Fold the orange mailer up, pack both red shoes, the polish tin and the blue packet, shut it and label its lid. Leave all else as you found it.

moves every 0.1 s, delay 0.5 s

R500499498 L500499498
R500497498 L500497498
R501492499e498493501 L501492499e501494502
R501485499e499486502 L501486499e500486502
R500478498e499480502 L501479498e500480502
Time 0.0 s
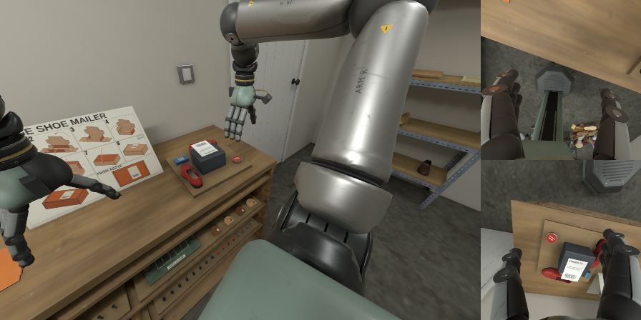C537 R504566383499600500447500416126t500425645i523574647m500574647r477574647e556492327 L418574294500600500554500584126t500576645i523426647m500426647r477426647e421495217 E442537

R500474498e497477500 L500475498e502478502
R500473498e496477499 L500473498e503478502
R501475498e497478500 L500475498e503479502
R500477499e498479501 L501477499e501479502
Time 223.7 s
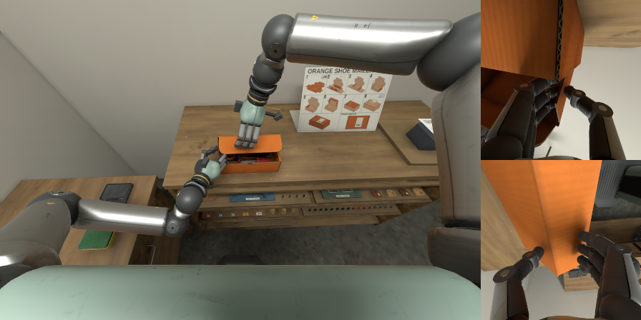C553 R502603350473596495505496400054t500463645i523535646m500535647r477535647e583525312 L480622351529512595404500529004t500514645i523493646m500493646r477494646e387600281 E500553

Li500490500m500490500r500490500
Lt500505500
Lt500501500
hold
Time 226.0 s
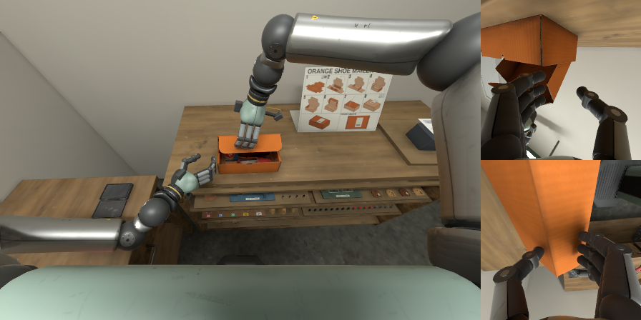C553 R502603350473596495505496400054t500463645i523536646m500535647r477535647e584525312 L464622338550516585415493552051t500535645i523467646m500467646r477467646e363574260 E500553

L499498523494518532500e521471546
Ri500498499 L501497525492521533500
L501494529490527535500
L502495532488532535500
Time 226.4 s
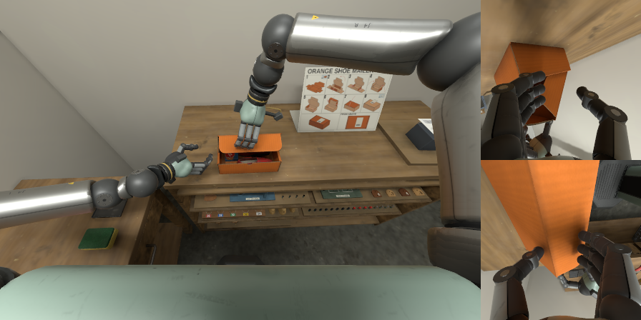C553 R502603350473596495505496400054t500463645i523536647m500535647r477535647e584525312 L463621348547547575439456566051t500535645i523467646m500467646r477467646e362562265 E500553

L505496534486536534500
L510501529485536529500
L513505525484535524500e580475547
Ri500499500 L516511520485531518500e581485538
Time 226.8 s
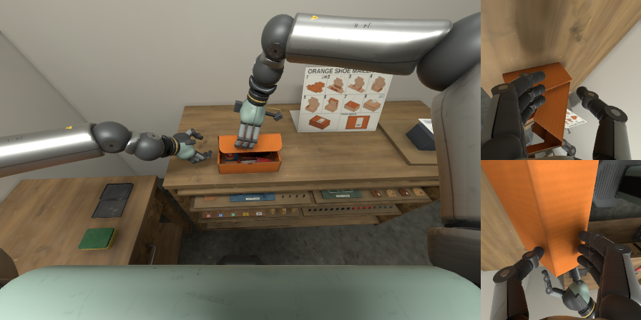C553 R502603349473596495505496400054t500463645i523535647m500535647r477535647e584525312 L463621358538573557487444582051t500535645i523467646m500467646r477467646e373549285 E500553

L520516514492518510500
R500500498502500499500 L521523507
R499502497507500496500 L513528501
R498505495512500494500 L505527498
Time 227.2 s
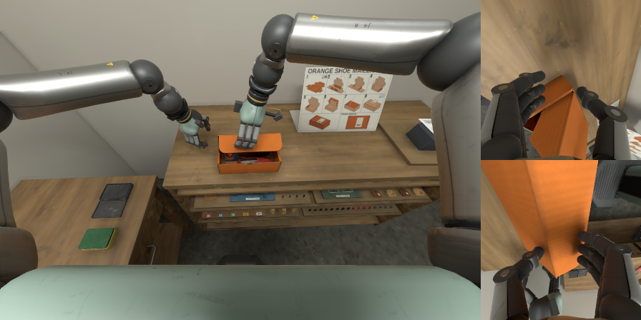C553 R502603349473596495505496400054t500463645i523535646m500535647r477535647e584525311 L464621372519595524553470579051t500535645i523467646m500467646r477467646e402535308 E500553

R499510493515500496500 L502520494
R500514492517500499500i500500501 L501512492500500500500
R501517494519500501500t500501500 L502505492
R501517497518499502500 L502502494
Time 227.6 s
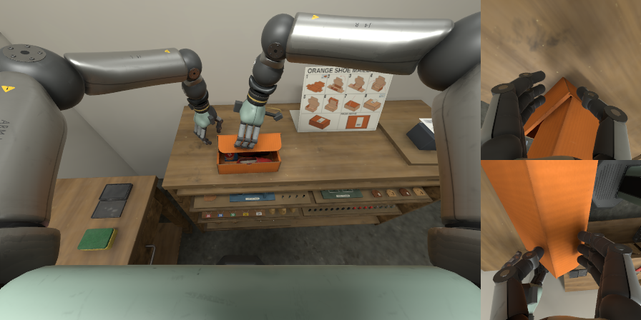C553 R502603349473596496505497400054t500463645i523535646m500535647r477535647e583524311 L471628377510599509573486567050t500535645i523467646m500467646r477467646e418536314 E500553

R500516502513499501500
R499516505508500501500
R499516506504500500500
R500515506
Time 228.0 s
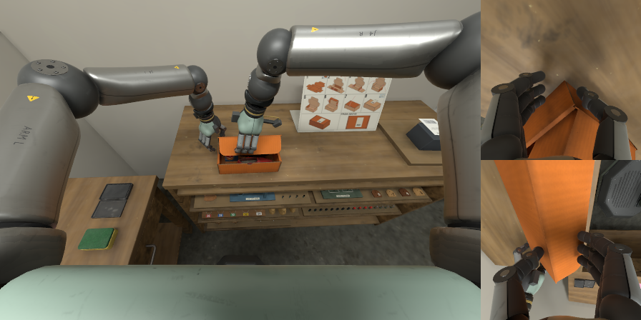C553 R502608347479596520505522402054t500463645i523535647m500535647r477535647e587525310 L473637375510599510572486568050t500535645i523467646m500467646r477467646e419542315 E500553

R500512506499500500500i500498500
R500510505498500500500t500501500 Lt500499500
R500508502498500500500i500497499
R500506498
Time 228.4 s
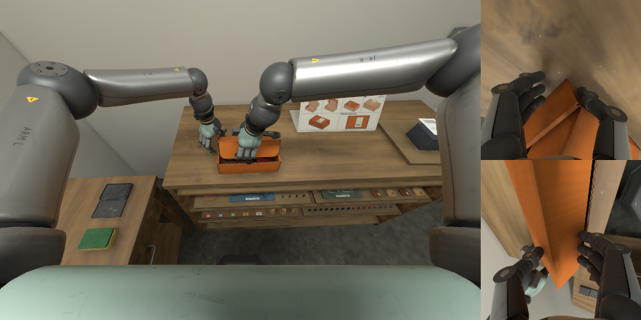C553 R502615349478591536505538408054t500463645i523536647m500535647r477535647e587529312 L473637374510599510572486568051t500535645i523467646m500467646r477467646e419542316 E500553

hold
Rt500502500
Ri500495500
hold
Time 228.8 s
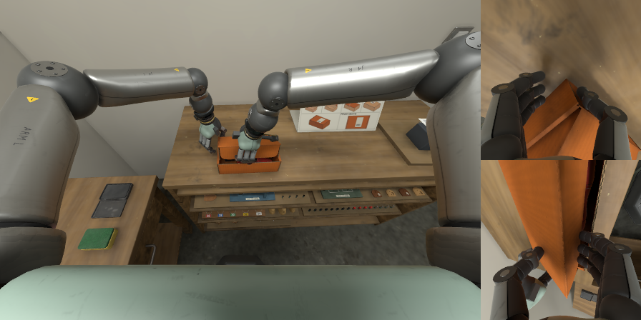C553 R502619351478591535505537407054t500463645i523536647m500535647r477535647e587531312 L473637374510599510572486568051t500535645i523467646m500467646r477467646e419542316 E500553

R501502499498500500500
R505504497496499500500t500503500i500494499m500498499
R508506495494499500500t500504501
R507508495491500499500t500503500i500497499r500499500e502501500
R504508496489500499500t500506499r500498500 L501499500
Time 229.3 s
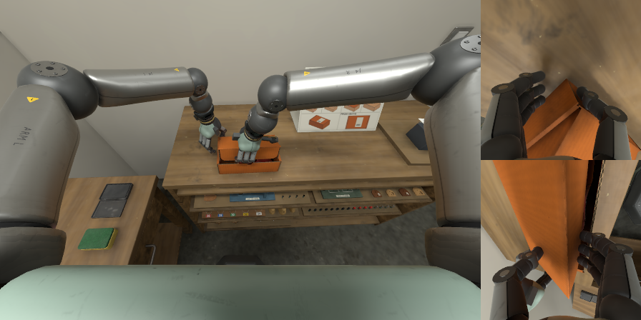C553 R502621351478591535505537407056t500462645i523537647m500536647r477535647e587532313 L473637374510599510572486568050t500535645i523467646m500467646r477467646e419542316 E500553

R502506498488500499500t500508499i500498500m500498500r500497500 L503497504
R502505497487501498500t500507499 L504493507
R503502493487501497500i500497500m500497500 L502481507
R503501488487501495500t500508499i500496500m500496500r500497499 L495469505499498500500
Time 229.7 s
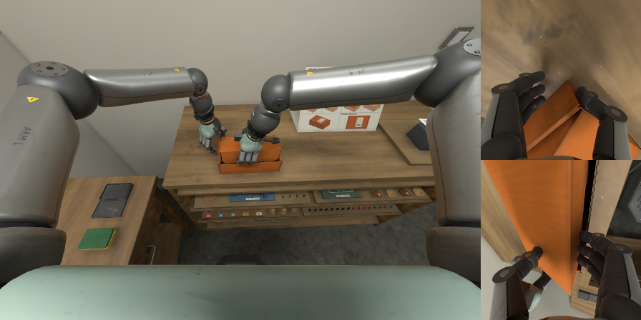C553 R504623349477593528506530405056t500461645i523536647m500535646r477535647e588533312 L473637374510599510572486568050t500535645i523467646m500467646r477467646e419542316 E500553

R502501486489501495500t500507499 L485455503497493500500
R502504487491500495500t500499500i500501500m500502500r500503500 L478448497495488500500e500470494
R501506491494500497500t500497501 L477454479493485501500e491464488
R500507495t500496501 L479465462493484502500e482464483
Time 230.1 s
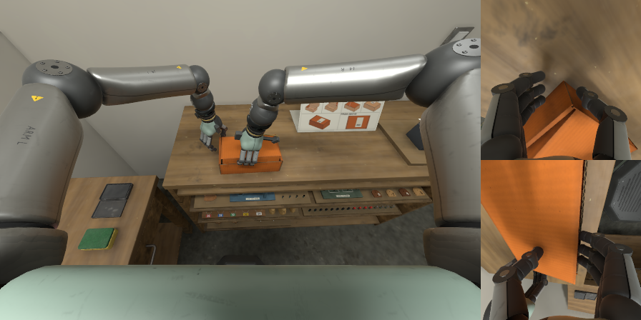C553 R505625347480597512506513401053t500463645i523535647m500534646r477533647e585533313 L474634377510599509572486568050t500534645i523467646m500467646r477467646e421540315 E500553

R500506497t500497501 L483481449493485502500e475473481
R500505498 L487491442493485502500e473483482
L489496439492485503500e475486482
L490498440492485503500e477490483
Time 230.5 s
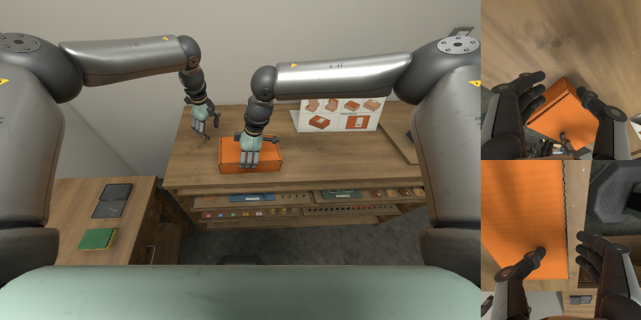C553 R505626343486599500506501400051t500465644i523534646m500533646r477533646e580533314 L466614374509600504561491579050t500534645i523467646m500467646r477467646e418527312 E500553

L490498440493485503500e479488481
R500502499 L490497439493485503500e479489480
R500493498 L490497438493485504500e479495482
R502481499 L490497438493485504500e478501484
